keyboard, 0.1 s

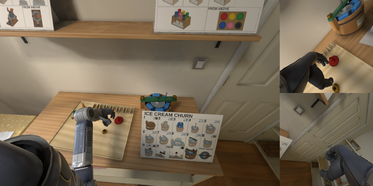R 472 319 116, 39 91 16, 52 -36 77, 41, tips 15 19 125, 21 75 126, 4 74 125, -12 74 122, -27 77 110. L -199 637 399, 0 100 0, -37 0 -93, 48, tips 15 -15 124, 24 -78 125, 6 -78 125, -10 -40 66, -21 -39 59. Base. Camera 1597, 0 69 72, 100 0 0

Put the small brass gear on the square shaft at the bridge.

L> a14 f12 s9 e1 x1
